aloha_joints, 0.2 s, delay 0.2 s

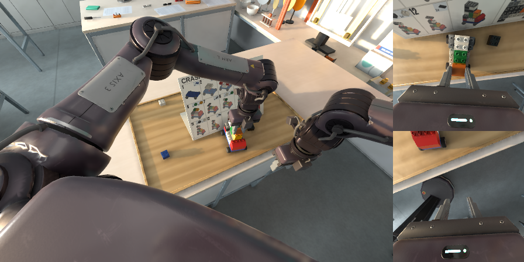R joints 106 40 -115 115 -71 5 130, 423 -155 168, 0 1 -100, 55 -84 -1, 42. L joints 97 5 -116 71 -67 14 11, 540 15 127, 0 0 -100, 56 -83 0, 31. Torso joints 883. Base. Head 24 56. Camera 123 27 682, 51 23 -83, 40 -92 0
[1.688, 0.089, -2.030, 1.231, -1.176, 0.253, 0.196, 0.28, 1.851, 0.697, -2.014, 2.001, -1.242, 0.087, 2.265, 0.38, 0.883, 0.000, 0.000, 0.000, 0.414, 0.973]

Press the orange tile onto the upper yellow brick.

[1.723, 0.086, -2.019, 1.286, -1.201, 0.204, 0.243, 0.17, 1.851, 0.698, -2.014, 2.002, -1.242, 0.087, 2.265, 0.38, 0.883, 0.000, 0.000, 0.000, 0.413, 0.973]
